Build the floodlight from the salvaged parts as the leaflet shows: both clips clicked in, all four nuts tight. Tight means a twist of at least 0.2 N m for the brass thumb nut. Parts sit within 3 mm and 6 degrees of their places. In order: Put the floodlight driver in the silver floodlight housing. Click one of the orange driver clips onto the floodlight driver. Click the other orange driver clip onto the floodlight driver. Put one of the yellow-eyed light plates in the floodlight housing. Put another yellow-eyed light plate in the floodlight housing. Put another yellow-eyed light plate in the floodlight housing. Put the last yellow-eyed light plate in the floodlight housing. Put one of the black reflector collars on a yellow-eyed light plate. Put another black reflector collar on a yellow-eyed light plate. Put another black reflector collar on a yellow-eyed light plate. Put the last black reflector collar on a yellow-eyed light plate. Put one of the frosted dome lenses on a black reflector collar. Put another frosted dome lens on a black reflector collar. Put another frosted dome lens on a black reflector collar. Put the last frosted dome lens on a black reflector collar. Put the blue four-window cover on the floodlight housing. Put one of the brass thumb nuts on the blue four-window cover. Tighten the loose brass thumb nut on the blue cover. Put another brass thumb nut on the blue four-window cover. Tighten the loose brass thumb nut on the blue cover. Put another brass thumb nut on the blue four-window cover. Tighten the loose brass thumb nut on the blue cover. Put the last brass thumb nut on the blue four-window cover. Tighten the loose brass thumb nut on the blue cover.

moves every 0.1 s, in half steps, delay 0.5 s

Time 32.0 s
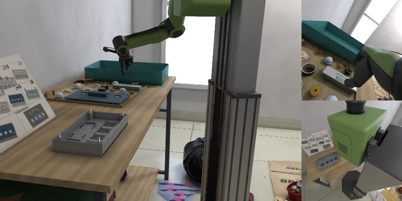C516 R466584682503596526524474593032t515514624i515579625m506544574r490540566e529522654

R502500501500500500500
hold
R500510500e500510500
R500526500e500528500
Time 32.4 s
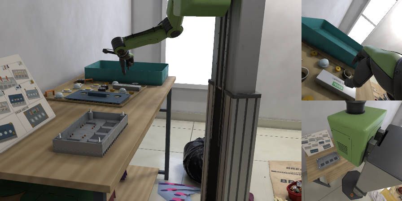C516 R467584687507596527525472592032t515514624i515579625m506544574r490540566e527522654

R498542499e498540499
R498548499e498546499
R498544499e500546500
R500532500e499536502
R501516498e500518500
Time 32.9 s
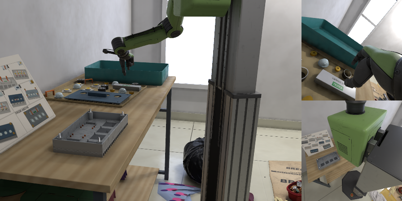C516 R467586687507596527525472592032t515514624i515579625m506544574r490540566e528524654

hold
hold
hold
R500500500
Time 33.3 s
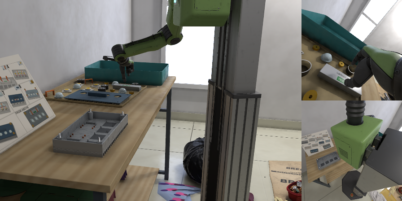C516 R467596687507596527525472592032t515514624i515579625m506544574r490540566e527533654

R500502500
R500514500497500501500
R503528499495500502500
R503534499495500502500
R500532500495500502500
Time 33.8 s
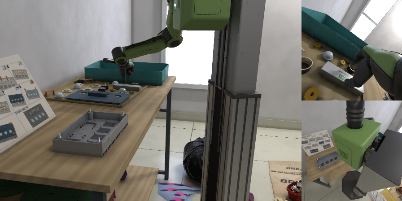C516 R467597687507596527525472592032t515514624i515579625m506544574r490540566e527534654

R500524500496500500500
R500518500497500501500
R500514500497500501500
R500510500
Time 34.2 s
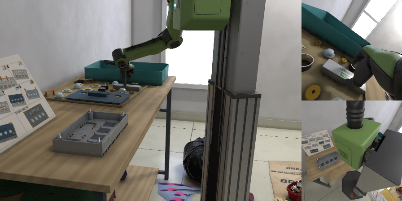C516 R468602687507597524526475593032t515514624i515579625m506544574r490540566e528536653

hold
R500502500
hold
hold
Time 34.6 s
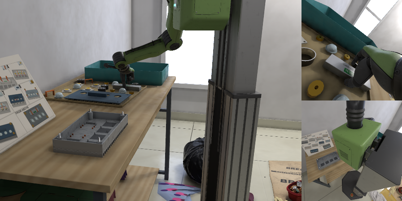C516 R467606687506597522526478594032t515514624i515579625m506544574r490540566e527537651

Rt500504500i500497500
Rt500506500i500496500
Ri500495500
Rt500504500i500496500
Rt500499500i500496500
Ri500496500
hold
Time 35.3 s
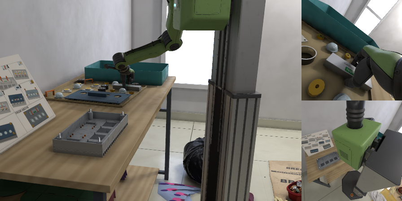C516 R467607687506598521526478594030t515516624i515578625m506544574r490540566e527538651

Rt500504500
Rt501514498i501488498m500500498r500500498
Rt502524495i503479495m500500497r500500497
R501498498t502525493i503477493m500500497
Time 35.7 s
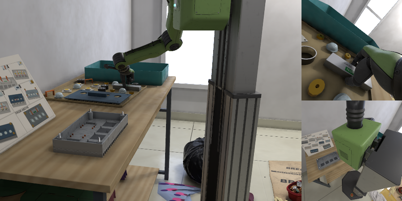C516 R467607687506598521526478594025t515518624i515573625m506544574r490540566e527537651

R501484498503500499500t502526493i503475492m500500497r500500497
R500466500507500499500m500500497r500500497
R506454494510498499500m500500497
R516448484511496497500t502526493m500500497r500501497
R538448468511492497500
R561454456510490499500m500500497r500501497
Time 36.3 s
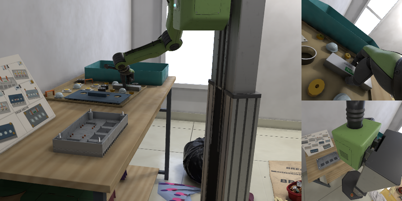C516 R468607687506598521526478594021t515521624i516571625m506544571r490540563e527537651

R573460456509490500500
R572466460508492502500i504476493m500500497r500501498
R565470465505494503500
R557474472503496502500
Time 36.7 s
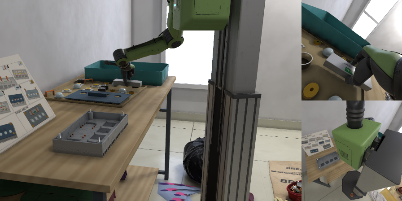C516 R470597685507596528524471593021t515521624i515570625m506544567r490541559e532532656

R548476479504496500500m500501499r500501499
R542478482
R531482485503498499500
R525486489
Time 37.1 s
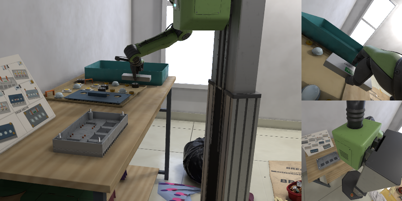C516 R485589676503594534517466592021t515520624i516570625m506544564r490542557e543522663

R514492492
R505496496500500500500
hold
Rt503527492
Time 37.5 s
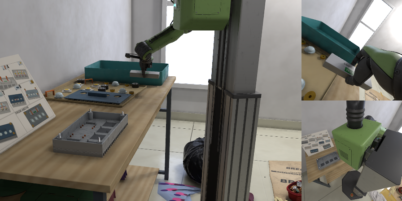C516 R495584672501593537515463592022t514520624i516570625m506545562r490543556e546515666

hold
hold
B500500502
B500500509
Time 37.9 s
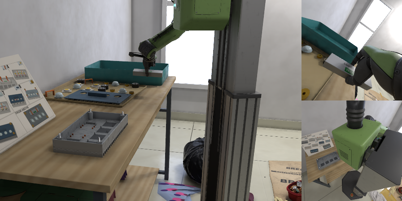C516 R497582671501593537514463592022t514520624i516570625m506545562r490543556e547513667

B500500518
B500500529
B500500538
Rt504526493 B500500547
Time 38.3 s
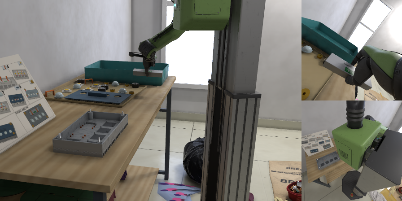C516 R497582671501593537514463592022t514521624i516570625m506545562r490543556e546513667

R497498496 B500500555
B500500562
B500500568
B500500574
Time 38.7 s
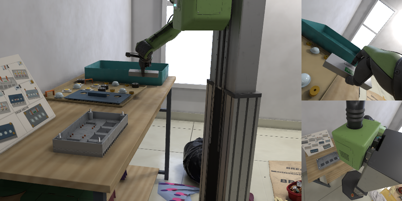C516 R488582666498593537507463593022t514521624i516570625m506545562r490543556e538513665

B500500577
B500500580
B500500581
B500500581
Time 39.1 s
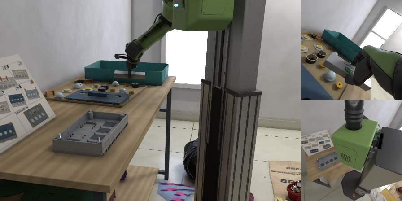C516 R468582652492593536490463592022t516521624i516570625m506545562r490543556e517514660

R501498498 B500500579
B500500577
B500500574
B500500569
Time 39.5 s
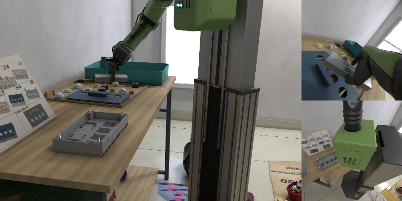C516 R447582629483593533469463587022t516521624i516570625m506545562r490543556e493514648

B500500562
B500500555
B500500547
R502498501 B500500538
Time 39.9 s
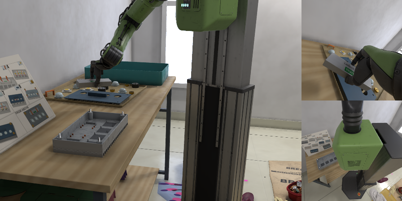C516 R433582602476593529449463578022t516521624i516570625m506545562r490543556e473514631

B500500528
B500500518
R502498501 B500500509
B499500507
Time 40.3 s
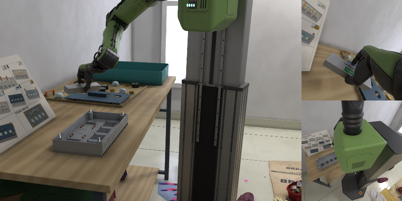C516 R426582580472593524437463568022t516521624i516570625m506545562r490543556e461514616

R502500501 B496500516
B492500530
R503498499 B488500543
R504496497 B485499554
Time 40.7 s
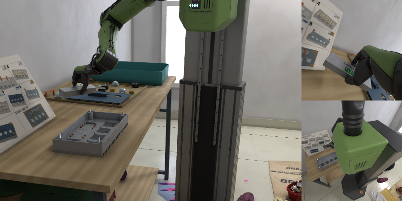C516 R425582572470593522433463564022t516521624i516570625m506545562r490543556e457513610

B482499564
R501498498 B481499569
B480499574
R501498498 B479499576
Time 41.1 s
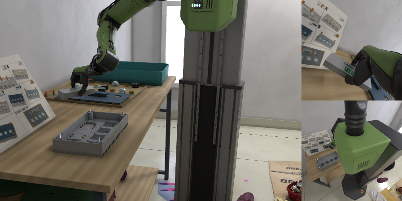C516 R425582565468593520428463559022t516521624i516570625m506545562r490543556e454513605

B479499575
B481499572
B483499566
B484499557
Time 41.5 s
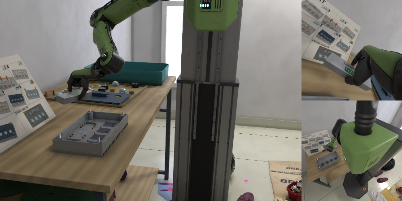C516 R428582545465593513418463543022t516521624i516570625m506545562r490543556e448513591

B487499546
R501498503 B491499533
B495500519
R502500501
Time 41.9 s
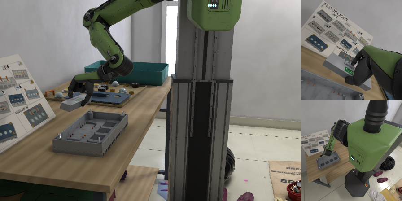C516 R435582526463593505410463524022t516521624i516570625m506545562r490543556e445514575

hold
hold
hold
R502514508500502496500 B500500500
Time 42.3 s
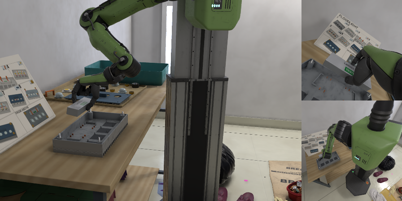C516 R440582518463593501408463514022t516521624i516570625m506545562r490543556e445513567

R502530513501504494500
R500536509500504491500
R501534503500504491500
R500528500501504494500
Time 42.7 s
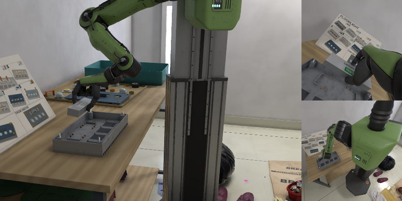C516 R440582518463593501408463514022t516521624i516570625m506545562r490543556e445513567

R501520498500504496500
R503514499499504497500
R502510501501506498500
hold
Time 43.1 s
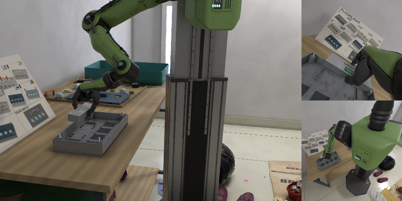C516 R440590519468595503407468517022t516521624i516570625m506545562r490543556e447517570

hold
hold
R502512501499498497500
R500524500499498493500
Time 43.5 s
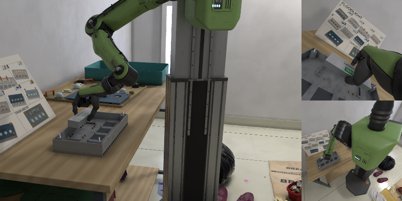C516 R440594519470595504407470520022t516521624i516570625m506545562r490543556e450521571

R500524500499498493500
R500518500
R502512501500500496500
R503508499
